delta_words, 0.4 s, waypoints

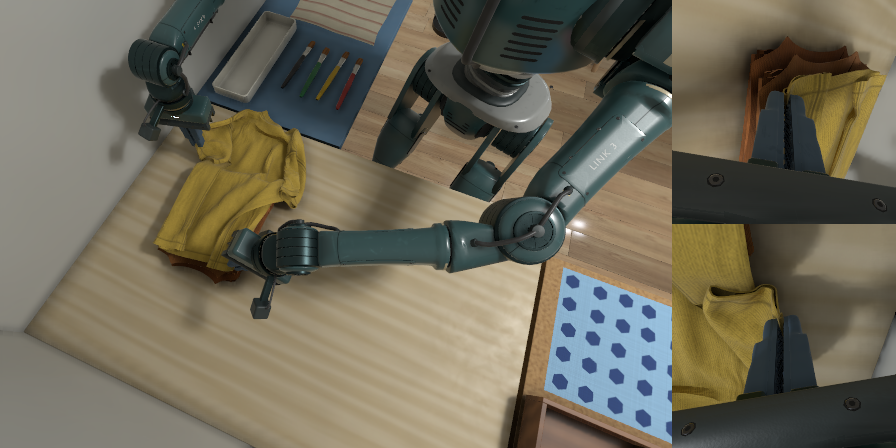R -297 623 452, -4 100 1, -99 -5 11, 3. L -178 619 173, -63 77 12, -71 -63 31, 3. Base. Camera 684, 1 93 38, 100 -1 0

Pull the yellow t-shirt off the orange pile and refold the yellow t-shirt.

R right 26 up 44 near 4 ccw 1 tipleft 1 close 3 L right 0 tipaway 0 close 3 B500500500
